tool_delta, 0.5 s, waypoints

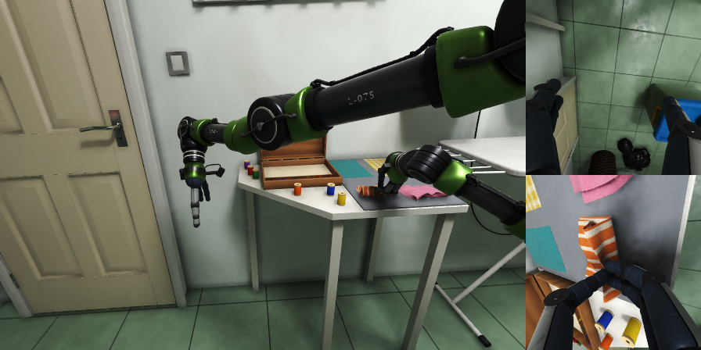R 383 377 744, -4 85 53, 3 53 -85, 0, tips 0 -11 142, 12 -2 144, -12 -2 145. L -205 382 662, 0 100 0, 7 0 -100, 126, tips 0 75 145, 12 -74 147, -12 -74 147. Base. Camera 1200, -1 39 92, 100 4 0

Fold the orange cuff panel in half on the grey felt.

R500517498507500500500t500522487i500483490m500482489 L500500500 B500500500
